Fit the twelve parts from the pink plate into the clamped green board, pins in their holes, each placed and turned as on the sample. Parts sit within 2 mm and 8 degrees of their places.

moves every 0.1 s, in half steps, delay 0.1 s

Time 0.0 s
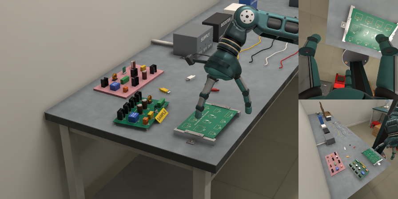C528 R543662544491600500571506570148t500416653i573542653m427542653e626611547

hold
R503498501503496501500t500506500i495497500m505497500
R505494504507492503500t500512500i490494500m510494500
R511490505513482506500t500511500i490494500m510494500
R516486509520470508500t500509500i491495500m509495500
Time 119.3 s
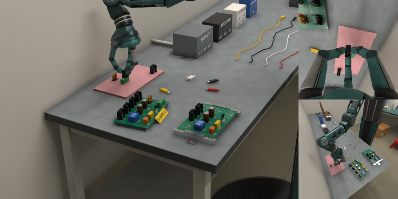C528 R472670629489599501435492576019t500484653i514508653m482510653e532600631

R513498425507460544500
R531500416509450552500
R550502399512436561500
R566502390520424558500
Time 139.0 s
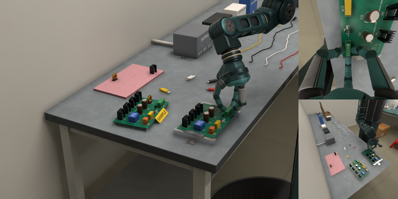C528 R558683576496600501453498588019t500482651i515509654m484509653e603623632

Rt500499501i502501500
Ri501501499
hold
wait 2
R500490500t500501500i499500500
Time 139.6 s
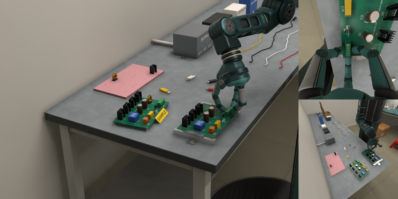C528 R558683576496600501453498588023t500480652i517510653m483510653e603623632

R500476500
R496456501498496502500
R487440504495488503500
R463440514489466516500
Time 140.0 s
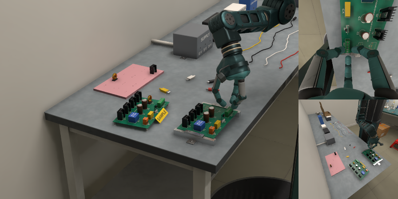C528 R557676576495600499451498587022t500481652i516509653m483510653e603623632

R435454523480442531500
R418472530482428544500
R409488533491426553500
R403496534504426562500
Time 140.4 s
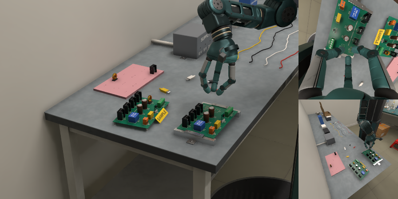C528 R542667580475595482421491560021t500481652i516509653m483510653e603623627

R400502539517428564500
R395502545536430561500
R391504552549432557500
R392502558559434545500
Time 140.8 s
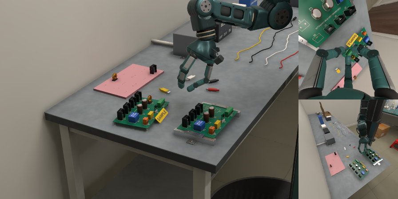C528 R520667589448581475415448510021t500481652i516509653m483510653e599624624

R393502565569434532500
R395498569574434517500
R398496576575434503500
R401496578569434488500
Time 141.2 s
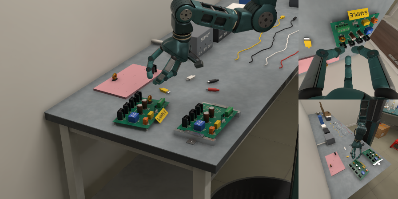C528 R498667604442580485437445445021t500481652i516509653m483510653e585624620

R407496581565430475500
R412496586555426465500
R415498591546424457500
R418502597534420455500
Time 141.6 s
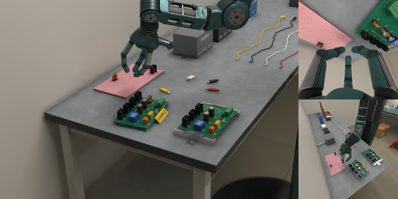C528 R480667622465594497472486405021t500481652i516509653m483510653e563620617

R424506600524416455500
R435516594514422464500
R445524582506432475500
R463532559502452486500
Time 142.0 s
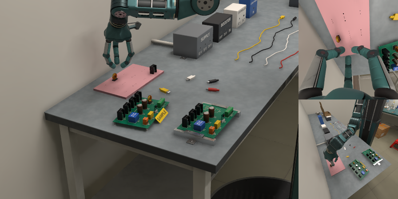C528 R466670642496600500527501404021t500481652i516509653m483510653e541609622

R478536533501470496500
R490534512
R496524501
R498512498
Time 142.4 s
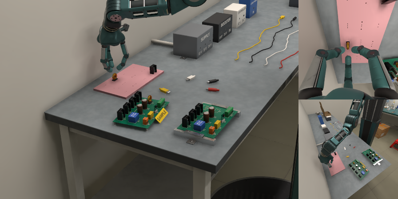C528 R463677649501600500544500410021t500481652i516509653m483510653e534603627

R498506498
R498502500500498500500
hold
R500500500
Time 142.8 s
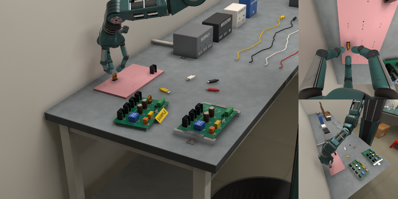C528 R462678649500600500545500411021t500481652i516509653m483510653e533603627

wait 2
R500504500
R500510500
R500518500
R500524500
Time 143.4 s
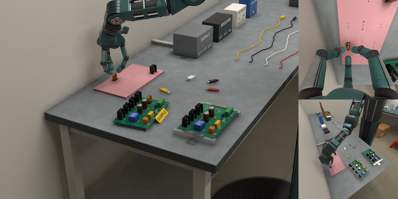C528 R462679649500600500545500411021t500481652i516509653m483510653e533602627

R500522498
R500516500
hold
hold
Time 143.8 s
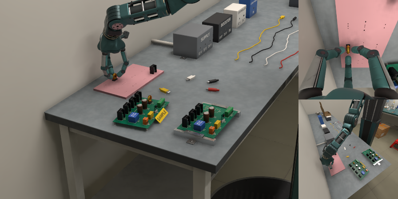C528 R462683649500600500545500411021t500481652i516509653m483510653e531600627

hold
hold
Rt500505501i496498501m504498501
hold
Rt500506500
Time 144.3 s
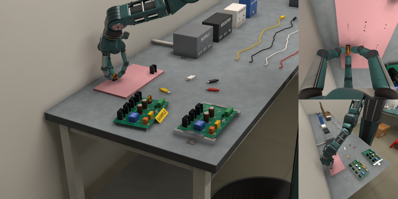C528 R462684649500600500545500411018t500483653i515509653m484509653e531600627

Ri496498500m505497499
Ri495497500m505497499
hold
Rt500502499i495497498m506497498
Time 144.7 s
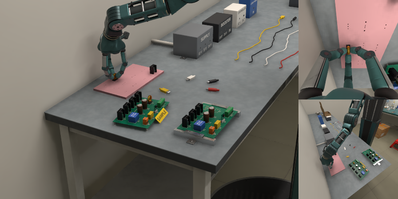C528 R462684649500600500545500411010t500487653i512507655m488507654e531600627

Rt500503498i492496496m507496497
Rt500504498i492495496
Rt500505498i492495496m508496496
Rt500506498
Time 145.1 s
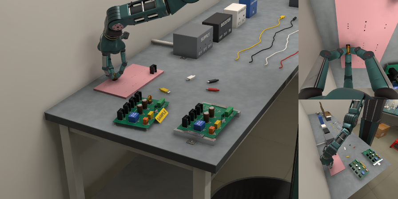C528 R462684649500600500545500411008t500487653i511506654m490506653e531600627

hold
hold
R500492500
R500480500
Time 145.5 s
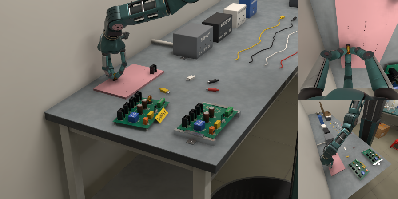C528 R462683649500600500545500411007t500488653i511506654m490506653e531600627

R502458498500504500500
R508442489500512502500
R523438463500540510500
R539448438499570518500
